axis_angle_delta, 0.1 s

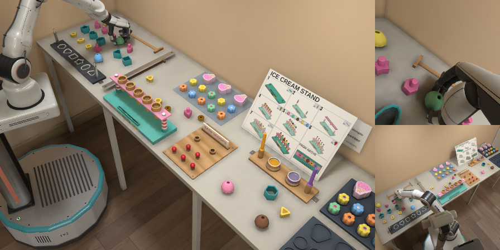R 650 401 27, 0 1 -100, 96 28 0, 44, tips 21 31 177, 34 97 178, 9 94 178, -14 57 90, -30 56 81. Base. Camera 189 -1514 1204, 30 64 -70, 90 -43 0

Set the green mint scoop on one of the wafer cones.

position: 0.0 0.0 0.2; gripper: 2.9; thumb: 0.1 1.3 -0.2; index: -0.1 -0.8 -0.2; middle: 0.0 -0.6 -0.2; ring: 0.0 0.0 -0.4; little: 0.1 0.1 -0.3
